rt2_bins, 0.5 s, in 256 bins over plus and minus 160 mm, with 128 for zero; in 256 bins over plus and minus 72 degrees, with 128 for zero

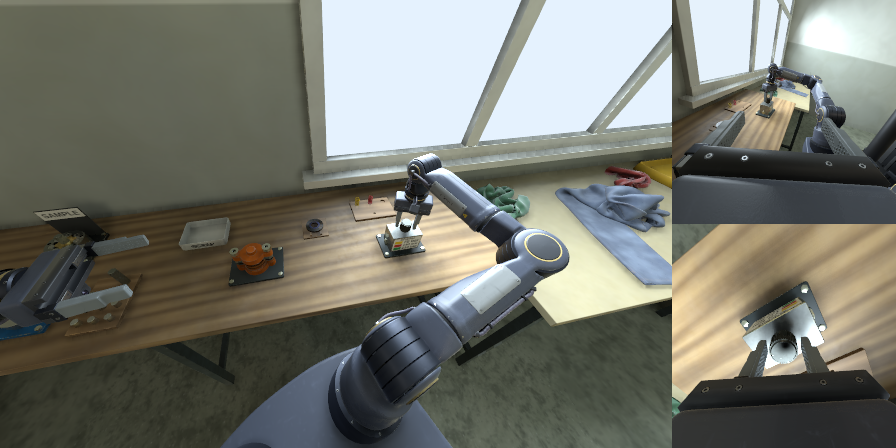R 345 -555 111, 0 0 -100, 74 67 0, 47. L 403 116 362, -20 -98 -7, -97 19 12, 110. Base. Camera 38 -47 676, 57 -39 -72, -57 -82 0

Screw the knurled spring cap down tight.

0 128 128 128 128 128 128 198 128 128 128 128 128 128 0 128 128 128
